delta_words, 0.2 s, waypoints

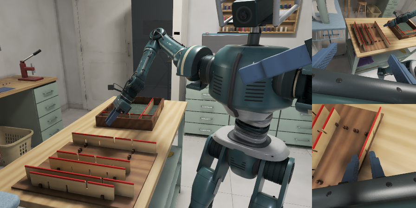R -215 397 949, -60 76 -23, -33 2 94, 24. L 153 50 315, -68 46 57, 64 0 77, 110. Base. Camera 523, 0 31 95, 100 0 0

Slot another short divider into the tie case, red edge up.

R left 24 down 2 near 51 cw 10 L right 0 B500500500
